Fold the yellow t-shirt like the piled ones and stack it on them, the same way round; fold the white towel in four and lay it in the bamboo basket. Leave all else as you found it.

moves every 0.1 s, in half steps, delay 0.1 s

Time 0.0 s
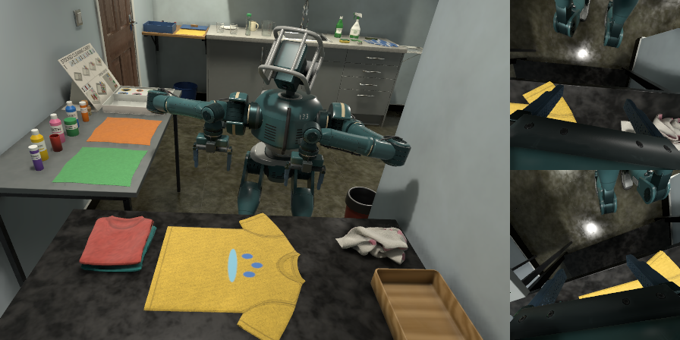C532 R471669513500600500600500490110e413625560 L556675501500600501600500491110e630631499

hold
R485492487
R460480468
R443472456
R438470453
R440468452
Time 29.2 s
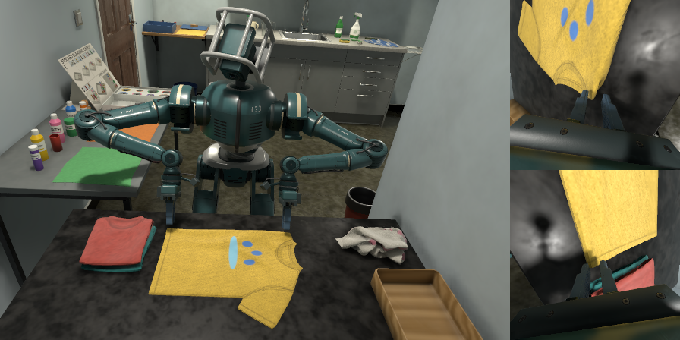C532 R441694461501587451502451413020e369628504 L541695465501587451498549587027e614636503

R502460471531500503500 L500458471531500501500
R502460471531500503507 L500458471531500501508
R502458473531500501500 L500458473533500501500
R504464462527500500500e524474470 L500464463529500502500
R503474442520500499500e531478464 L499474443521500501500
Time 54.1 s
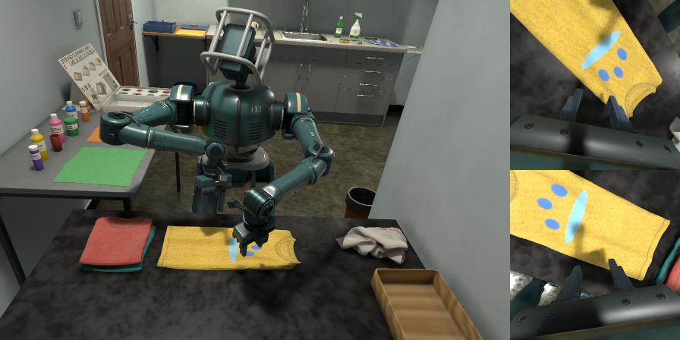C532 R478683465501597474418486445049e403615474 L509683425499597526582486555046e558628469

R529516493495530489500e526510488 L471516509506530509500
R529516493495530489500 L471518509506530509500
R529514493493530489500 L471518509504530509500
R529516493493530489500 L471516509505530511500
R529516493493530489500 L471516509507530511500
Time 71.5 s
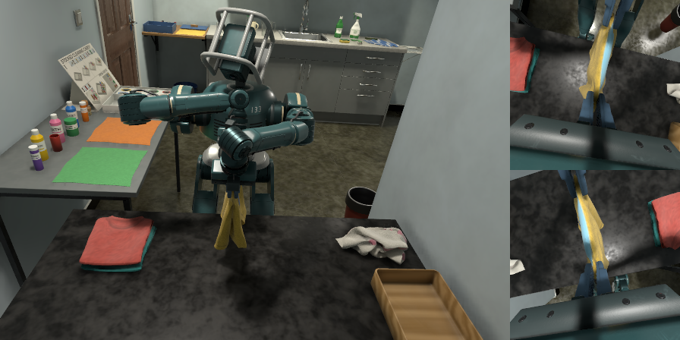C532 R493642467501593462400500497007e420598473 L494642435499593538600500503007e540604472

R482500504500490500500 L493498506500490500500
R475498508500486500500 L492498508500486500500
R473498508500484500500 L490498509500484502500
R471498507500484500500 L490498509500484502500
R467498508500482500500 L488498511500482500500
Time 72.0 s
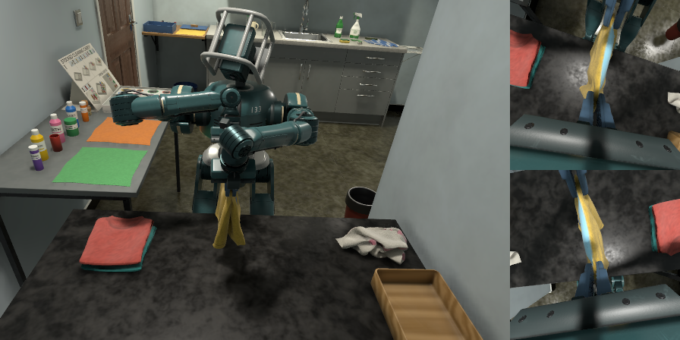C532 R487641469505593463401500485007e412600474 L492642436494593537599500514007e544604472

R463498508502480500500 L487498513500480500500
R461498509502478500500e443510521 L485498516500478500500
R459498507500476500500 L483498516500476500500
R457498508500476500500 L483496516500474500500
R455498508500474500500 L482496519500474502500
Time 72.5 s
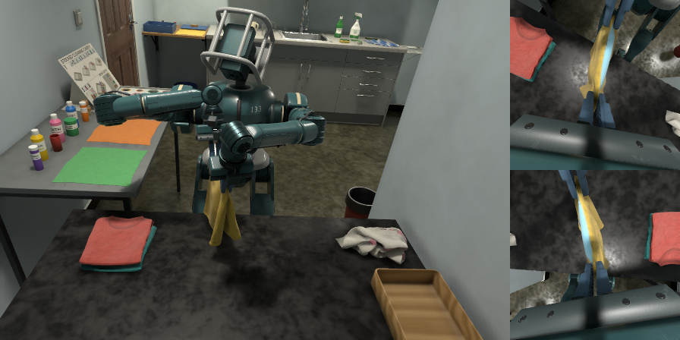C532 R478641471512593464405500468007e400603479 L489642440488593535595500532007e548603472

R455498508500472502500 L482498519500472502500
R452496507500472502500 L480498521500472500500
R452496507500472500500 L481496523502472500500
R450498505500472500500 L479496525502470500500
R450498505500470500500 L477498526500470500500
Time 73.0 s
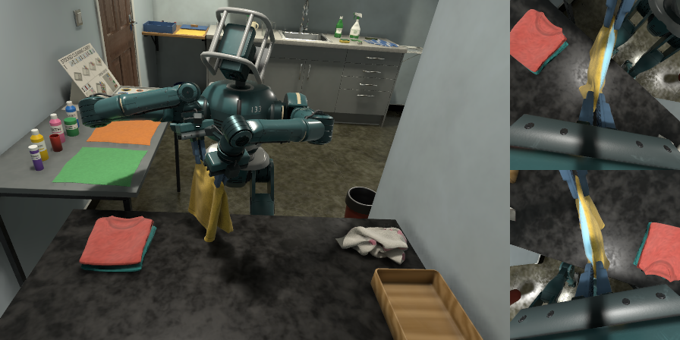C532 R464640473521593469418500443007e381611491 L483641446479593531582500557007e555602472

R452496505500468500500 L475498526500470502500
R452496505500468500500 L475496526500468502500
R451498503500468502500 L476496528500468500500e514480509
R451496501500468500500 L474496531500468500500
R451496501500468500500 L472498531500468500500
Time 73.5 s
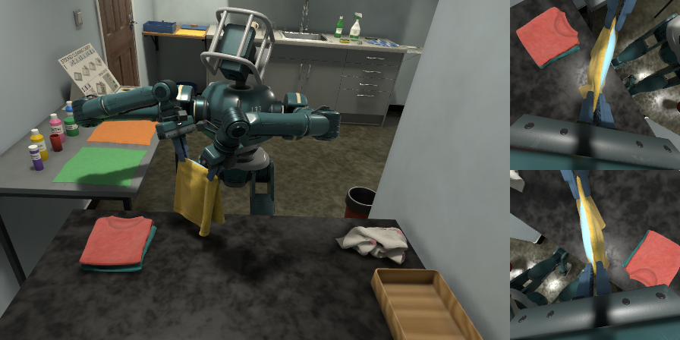C532 R451639474529593476437500422007e369618506 L476640454471593523563500578007e559598474

R451496501500468500500 L472498529500468500500
R453496500500468502500 L472498529500468500500
R455498500500468502500 L470496531500468502500
R456496498500470500500 L470496531502470502500
R456496498500470500500 L470496531502470500500
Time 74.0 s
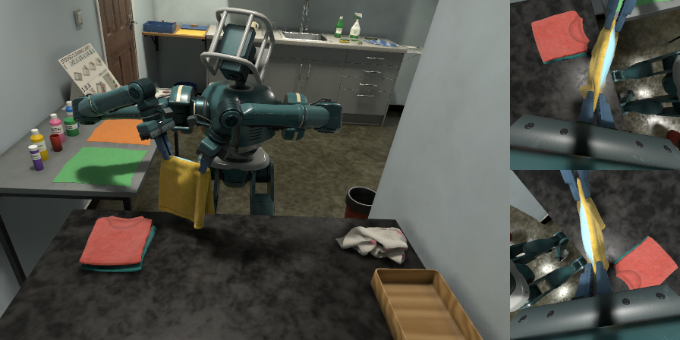C532 R439638474535593486462500408007e363621518 L469639462465593514538500592007e560593476

R459498499500470500500 L470498531500470500500
R461498499500470500500 L468498532500470500500
R463496498498472500500 L470498529500472500500
R465496498498472500500 L469498528500472500500
R467498499500474502500 L469498528500474502500
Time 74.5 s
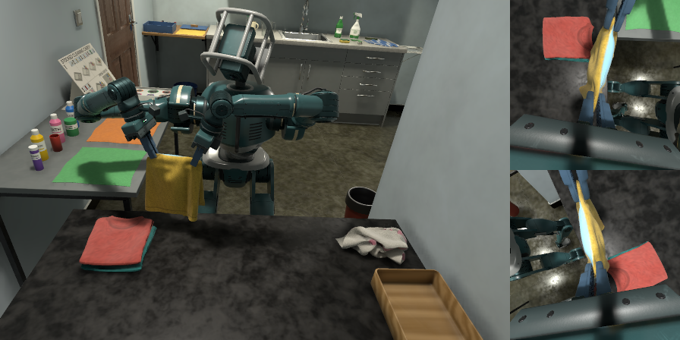C532 R429638474537593494485500401006e361622523 L461639469463593506515500599007e556588479

R469498497500474502500 L471496527500474502500
R470498496500476500500 L471498527500476500500
R473498498500478500500 L473498525500476500500e470466521
R475498499500478500500 L472498523500478500500
R477498499500480500500 L476496520500480500500
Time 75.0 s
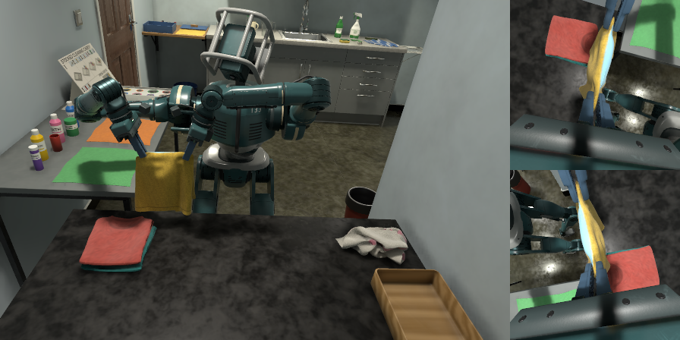C532 R420637473537593503509500400006e361622524 L453638476463593497491500600007e548579484

R479498499500482500500 L478498519500482500500
R481498498500484500500 L479498517500484500500
R485498499500486502500 L481500515500486502500
R487498499500488502500 L484498512500488502500
L492500508
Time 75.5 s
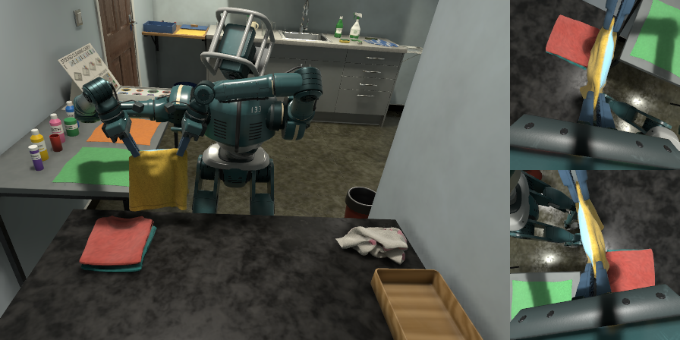C532 R416637473536593509522500402006e361623524 L448638480463593492478500598007e543575487

hold
hold
hold
hold
hold
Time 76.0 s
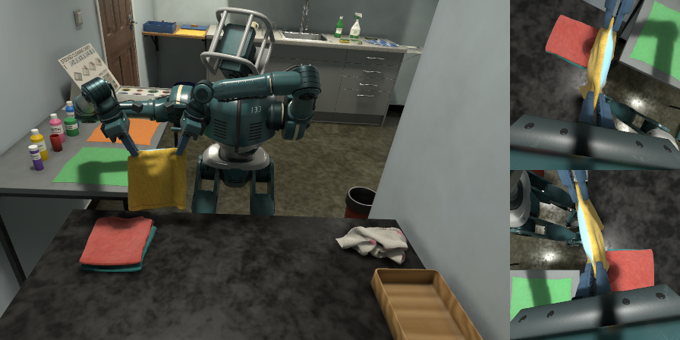C532 R416636473536593509523501403006e361623523 L447638481463593491476500597007e542574488

R500500500500498498500 B501499500
B502497497
R500500500500500500500 B503495493
B503494492
R500500500 B502496494
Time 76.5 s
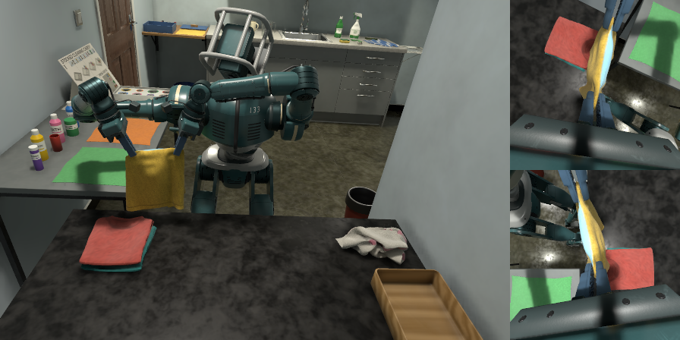C532 R413636473537593509522500403006e359623524 L445638481463593492478500598007e539574486

hold
hold
L500498500
hold
hold
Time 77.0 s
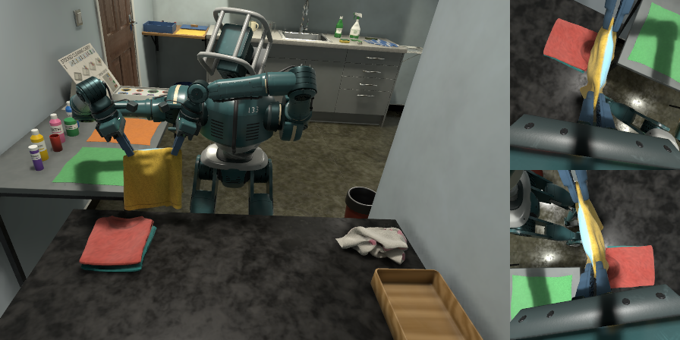C532 R412636473537593508522500402006e358623525 L444637481463593492478500598007e539574486

hold
hold
hold
hold
hold
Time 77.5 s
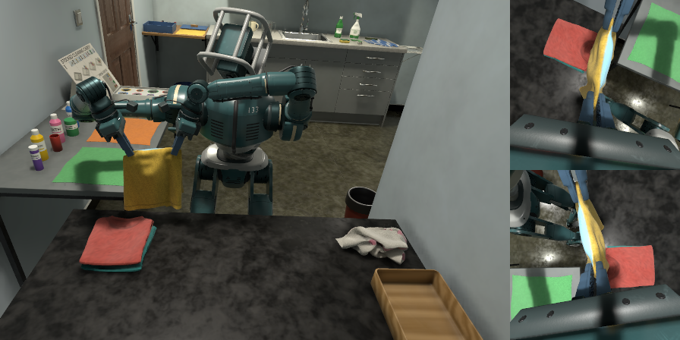C532 R412636473537593508522500402006e358623525 L444637481463593492478500598007e539574486

hold
hold
hold
hold
hold
hold
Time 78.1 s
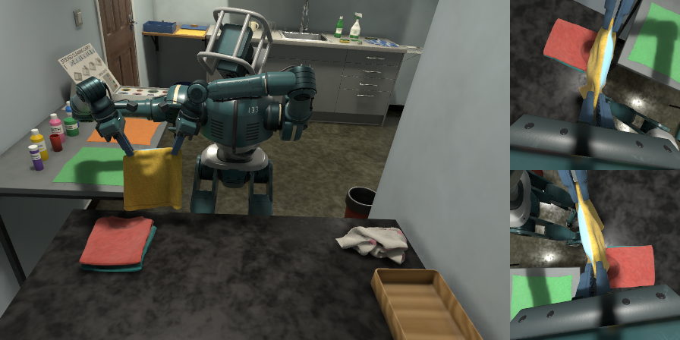C532 R412636473537593508522500402006e358623524 L444637481463593492478500598007e539574486

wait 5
B500498496
B500492482
B499485464
B498479451
B498478450
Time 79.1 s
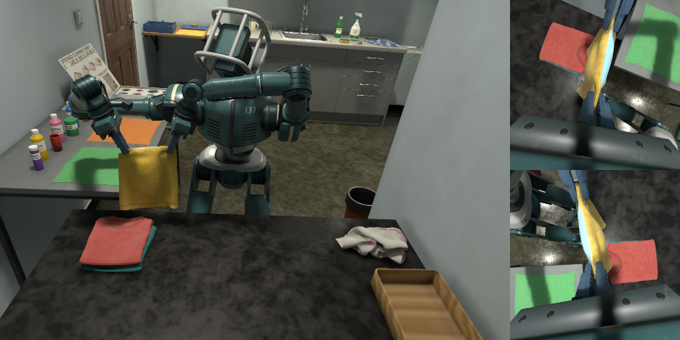C532 R402637479537593506515500401006e351623537 L435637484462593495485500599007e527574482

B499482460
B500490478
hold
hold
hold
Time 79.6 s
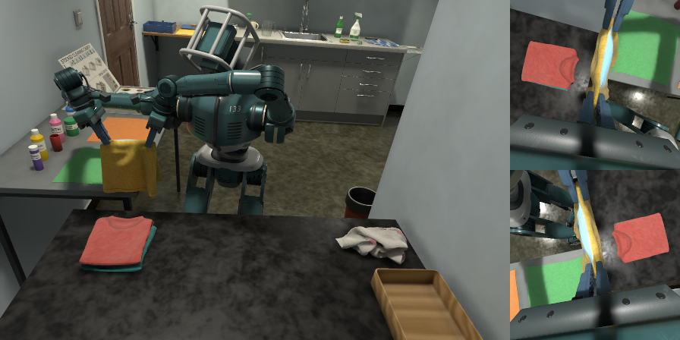C532 R388637489538593502505500400006e344623548 L421637491463593498495500600007e516574480

hold
hold
hold
hold
hold
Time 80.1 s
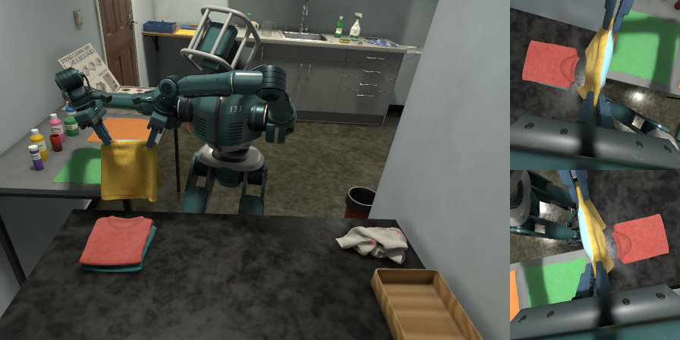C532 R389636488537593502506500400006e345623548 L422637490462593498495500600007e516574480

hold
hold
hold
hold
hold
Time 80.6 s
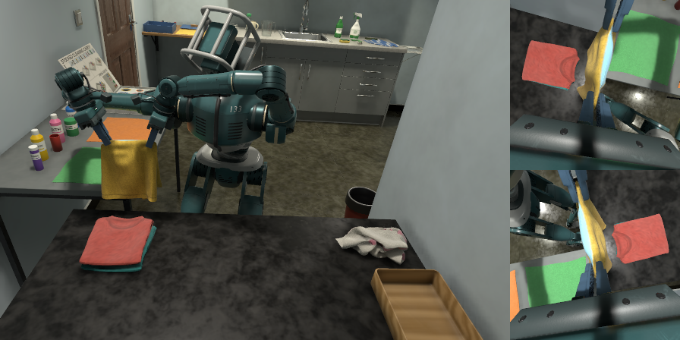C532 R389636488537593502506500400006e345623548 L422637490462593498495500600007e516574480

hold
hold
hold
hold
hold
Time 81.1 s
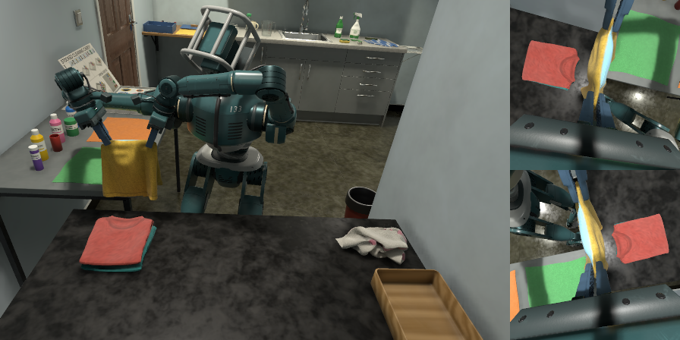C532 R389636488537593502506500400006e345623548 L422637490462593498495500600007e516574480

hold
hold
hold
hold
hold
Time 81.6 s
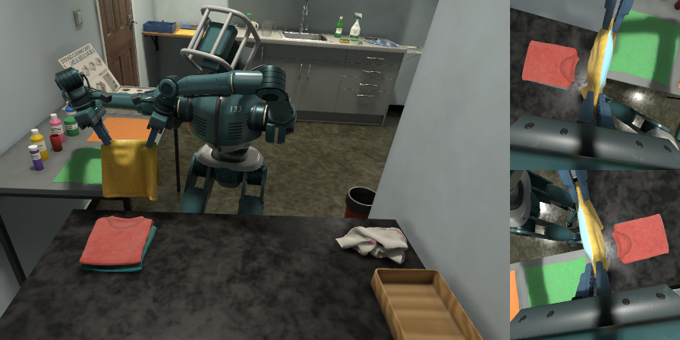C532 R389636488537593502506500400006e345623548 L422637491462593498495500600007e516574480

hold
hold
hold
hold
hold
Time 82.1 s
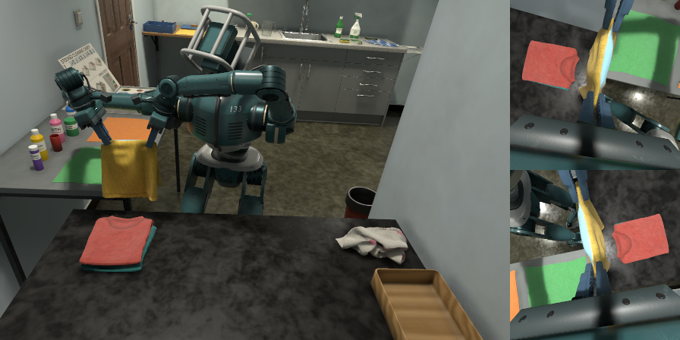C532 R389636488537593502506500400006e345623548 L422637491462593498495500600007e516574480

hold
R496506491 L496506491
R492512481500498500500 L492512483500498500500
R490516476 L491514477
R491514477500498500500 L491512477500498500500
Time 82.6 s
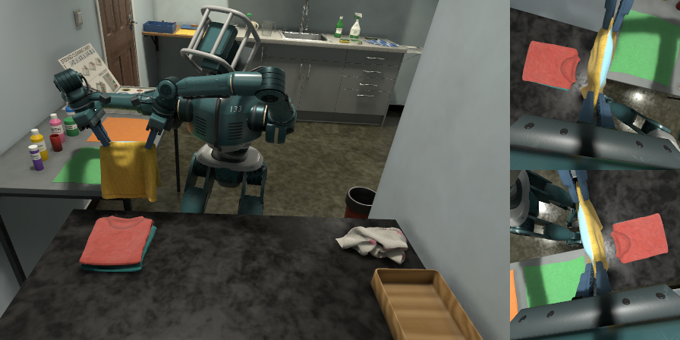C532 R388638486537593503507500400006e345623546 L421639488462593498494500600007e515576479

R491514477 L491514479500498500500
R493514477 L491514479
R496518481 L496518481500498500500
R498520484498498500500 L500522484
R501522485 L501524485
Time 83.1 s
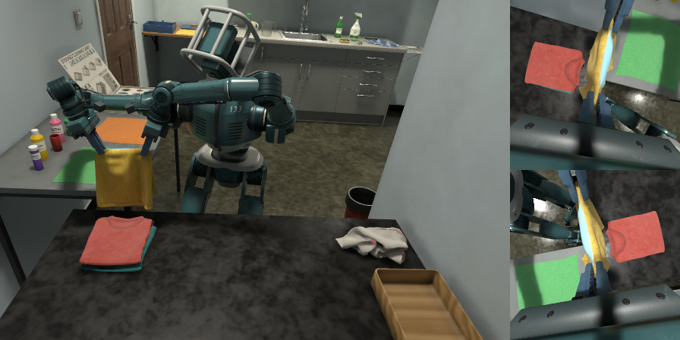C532 R386643481537593503507500400006e345625543 L419643483463593498492500600007e513579477

R502522483500500500500 L500522484
R502524483 L502522483
R502522483 L502522483
R501514479 L502514481
R502508475 L502508475
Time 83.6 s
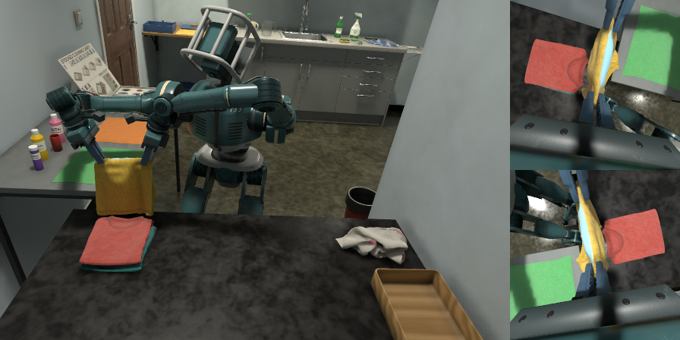C532 R387648476537593503508500400006e346626540 L419649479463593498492500600007e513582475

R502504475 L504504470
R502504475 L502504473
R502504473 L502502473
R502504473 L502502473
R502504471 L502504471
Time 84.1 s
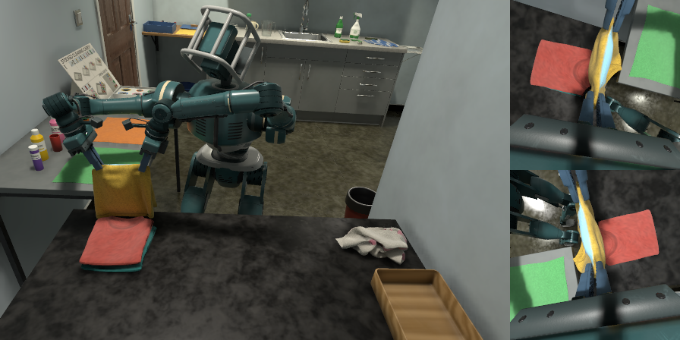C532 R387650470537593503508500400006e347627535 L420650472463593498492500600007e514584473

R503506469 L502506471
R503508469 L503508469
R503508469 L503508469
R503506469 L503508469
R503506469 L503508469
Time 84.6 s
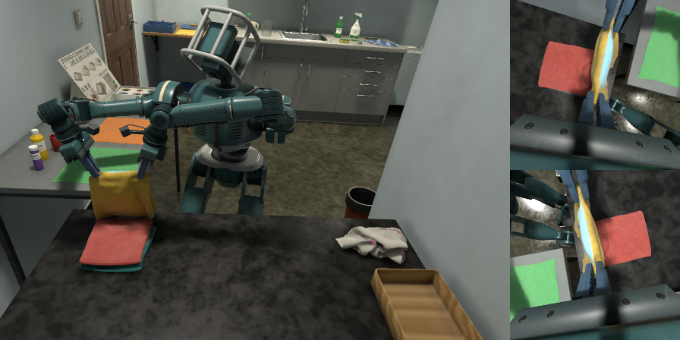C532 R388652461537593503508501400006e350628526 L420652464463593498492500600007e515589470

R502512471498500500500 L503512469
R502516471 L502514471
R502516473 L502516473
R502516473 L502516473
R502518473 L502518473
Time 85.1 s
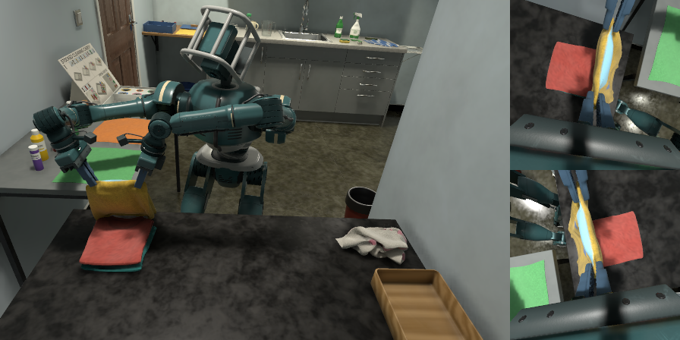C532 R388655454537593503508500400006e352629521 L421655457463593498492500600007e515592468

R502516473 L502516475
R502510483 L500510484
L501504494
R500500500
hold
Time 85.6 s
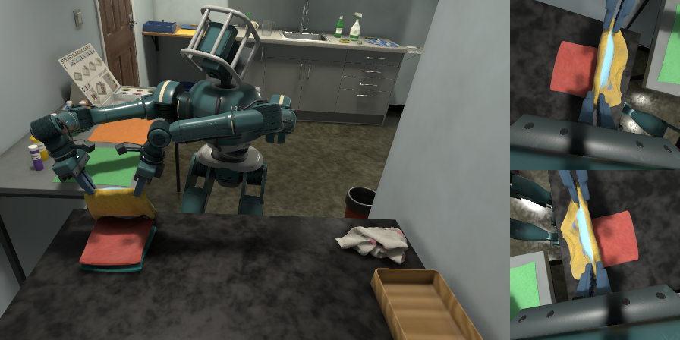C532 R389658449537593503508500400006e354630517 L421659452463593498492499600007e515595467

hold
hold
hold
L502500502
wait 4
R504512489 L501510487
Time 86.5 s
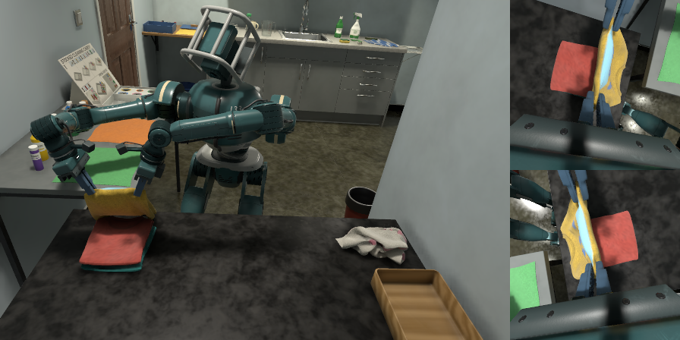C532 R389658449537593503508500400006e354630517 L422659452463593497492500600007e515595467

R503524477 L502524475
R503530469 L501532469
R501530469e512502481 L502530471
R504530470 L502528471
R504528470 L503528469
